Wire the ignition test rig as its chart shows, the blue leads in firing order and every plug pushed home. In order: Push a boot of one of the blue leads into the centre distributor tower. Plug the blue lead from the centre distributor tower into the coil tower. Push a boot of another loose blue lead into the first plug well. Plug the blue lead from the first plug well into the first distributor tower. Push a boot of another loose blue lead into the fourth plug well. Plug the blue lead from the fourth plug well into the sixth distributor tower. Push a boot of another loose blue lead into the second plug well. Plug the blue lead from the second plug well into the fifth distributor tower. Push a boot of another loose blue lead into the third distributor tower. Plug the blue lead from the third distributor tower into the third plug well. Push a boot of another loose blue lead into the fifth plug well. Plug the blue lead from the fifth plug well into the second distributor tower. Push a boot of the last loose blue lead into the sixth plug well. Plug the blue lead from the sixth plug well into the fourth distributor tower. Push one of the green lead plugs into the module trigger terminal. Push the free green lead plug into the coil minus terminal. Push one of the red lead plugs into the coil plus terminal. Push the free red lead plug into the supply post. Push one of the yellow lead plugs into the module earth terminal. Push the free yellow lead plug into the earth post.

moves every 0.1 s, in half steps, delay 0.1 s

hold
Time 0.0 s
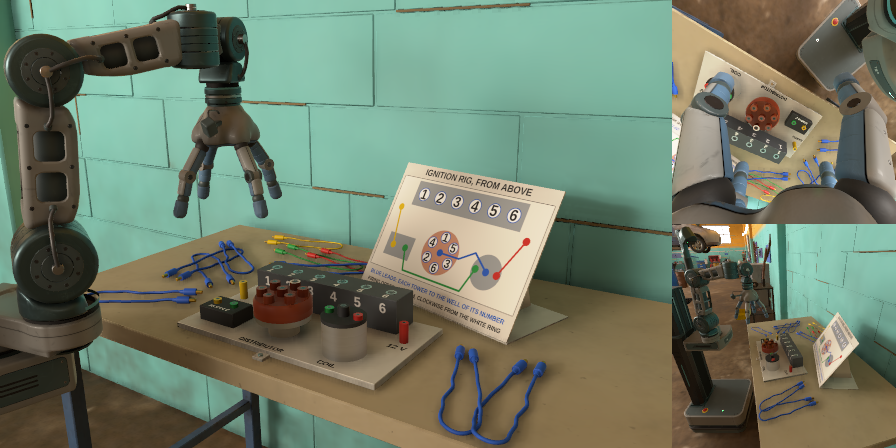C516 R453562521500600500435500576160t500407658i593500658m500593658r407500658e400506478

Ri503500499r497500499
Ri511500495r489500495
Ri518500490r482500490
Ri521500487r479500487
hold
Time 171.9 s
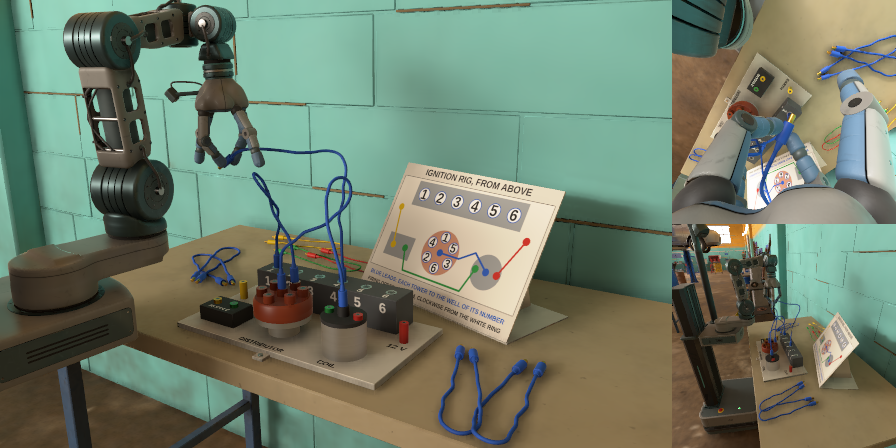C516 R442555576506600495568500573010t500486656i597500656m500515656r402500655e398497538

R492504485e468502513
R490504485496502498500t500516491m500473482r501500500e471502509
R492514479493502493500e466504494
R495542467485502486500e457510467
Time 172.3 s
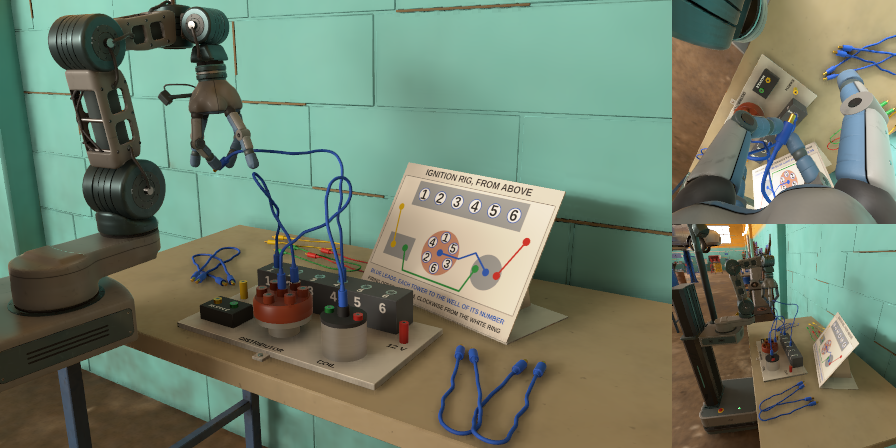C516 R441556573508599492569500572010t500486656i597500656m500515656r403500656e391498538

R500570460478502478500e461516452
R510586465477502473500e476514461
R521588472479500474500
R531580469480498476500
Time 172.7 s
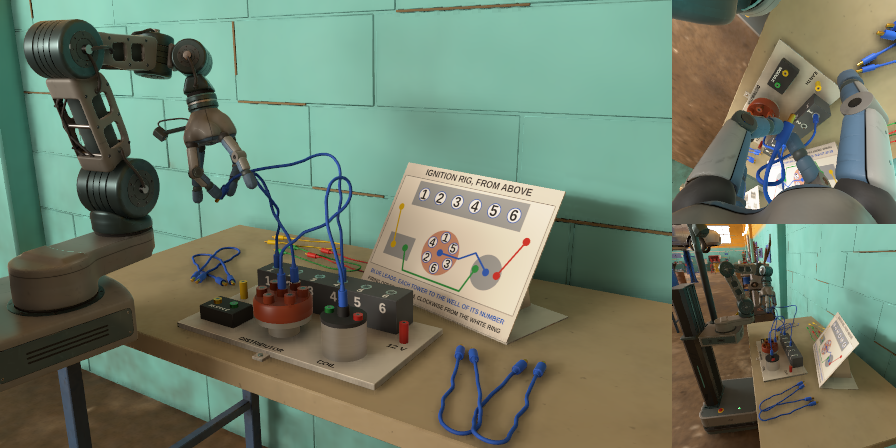C516 R443573565524594476570500571010t500486656i597500656m500514656r403500656e386500532

R540566464484498478500
R540542468490498483500e497496512
R535524474495500489500e473496531
R533516475497500492500e461494544
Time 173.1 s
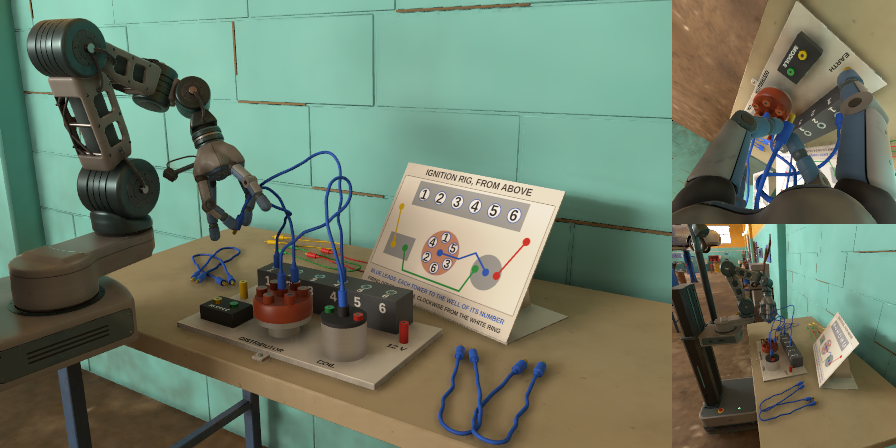C516 R450582558535588468570499572010t500486656i597500656m500514656r403500656e386499534

R535516474497498492500e469492549
R548522465495498487500e484490557
R557530458494498485500e504490561
R550538461495498489500e520492554
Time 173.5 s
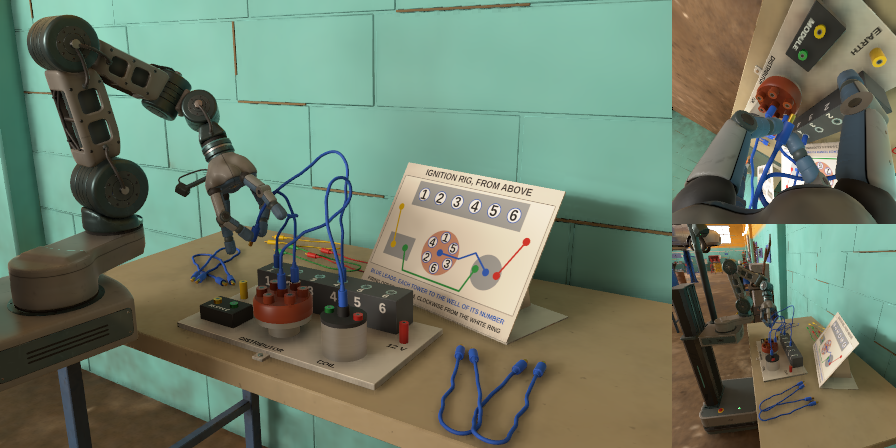C516 R459587552541584465569496572010t500486656i597500656m500514656r403500656e381497544

R539540470497500494500e532496544
R526538479498500496500e533498532
R515530490e526500521
R507516495
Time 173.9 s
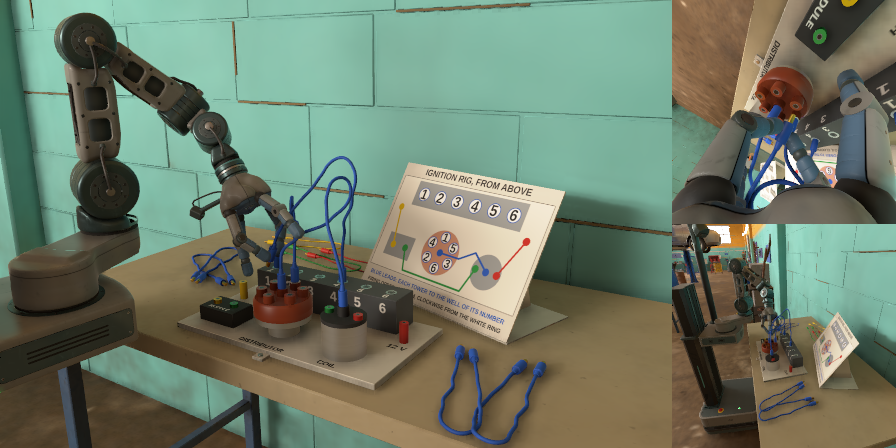C516 R467596546544582463569495572010t500486656i597500656m500514656r403500656e388496555

hold
hold
hold
hold
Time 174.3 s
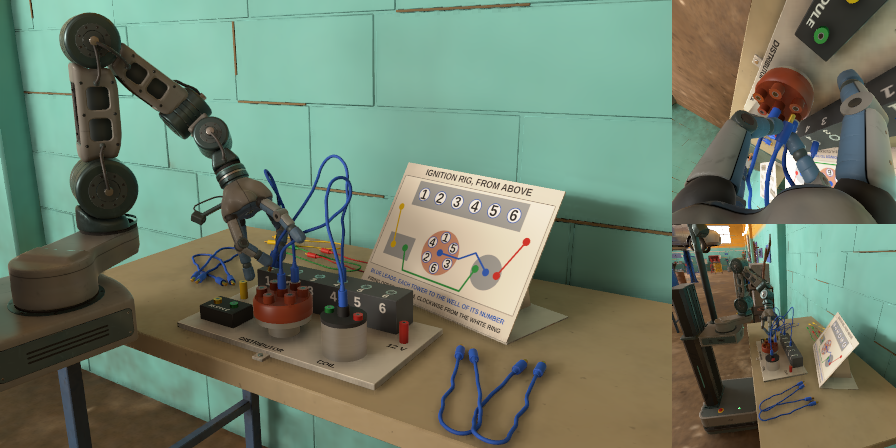C516 R467596546545582464569495572010t500486656i597500656m500514656r403500656e388496555

hold
hold
hold
hold
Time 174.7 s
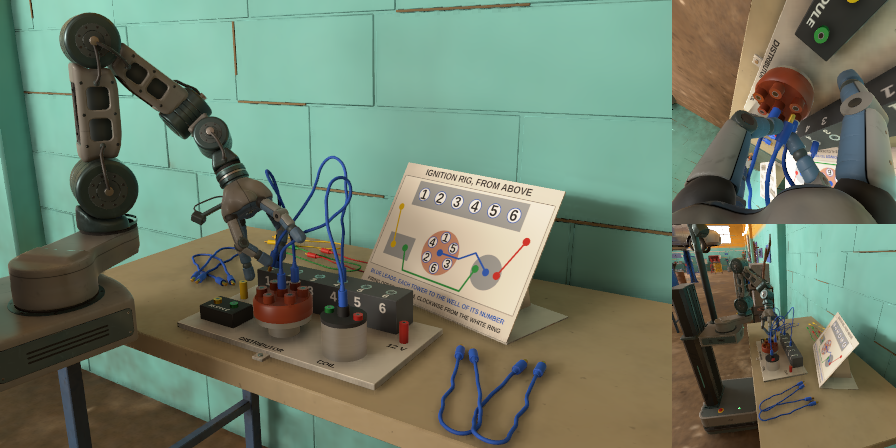C516 R467596546545582464569495572010t500486656i597500656m500514656r403500656e388496555

hold
R502512498502498498500
R504522498504498496500
R502522498
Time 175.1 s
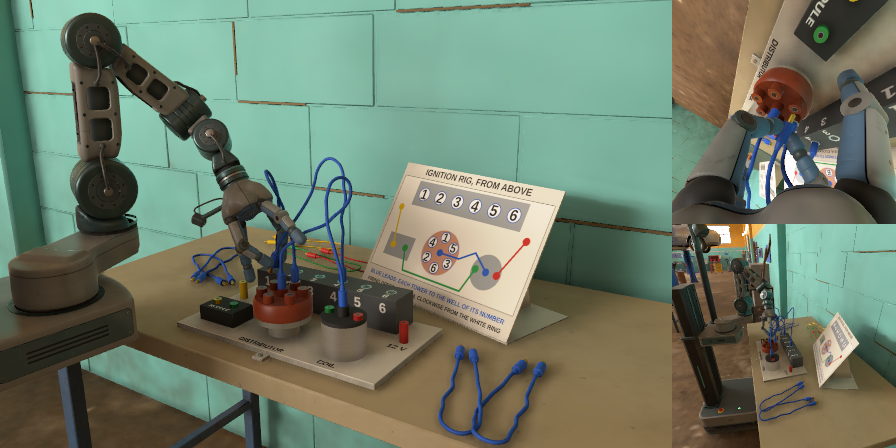C516 R468599545546582465568493573010t500486656i597500656m500514656r403500656e390496556

R498518500
R496514502500500498500
R496510504
R496506504
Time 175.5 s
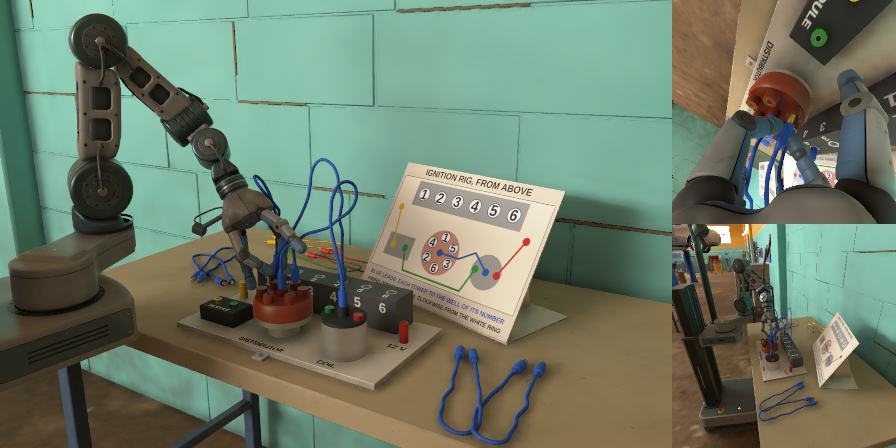C516 R467601546547581465568492573010t500486656i597500656m500514656r403500655e391497558

hold
hold
hold
hold
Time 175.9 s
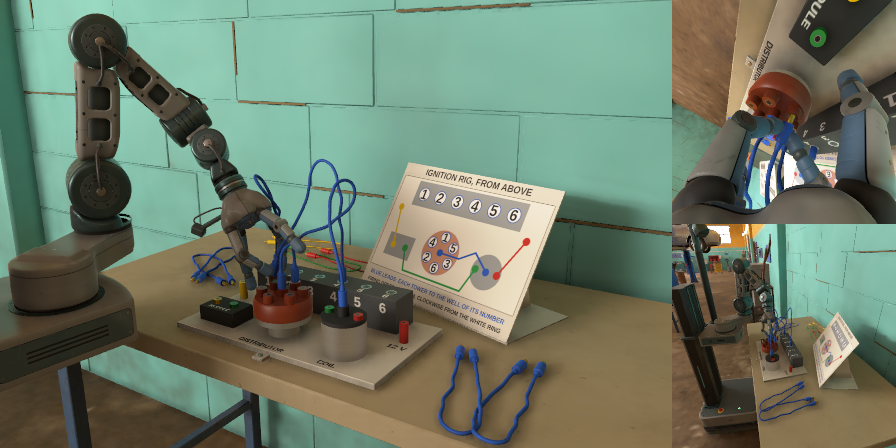C516 R467601546547581465568491573010t500486656i597500656m500514656r403500655e391497558

R498512504t500519489m500471481e503502510
R497518506t500520488m500469479e508504515
R495524506m500469478e513504513
R497528506t500520488e517506512
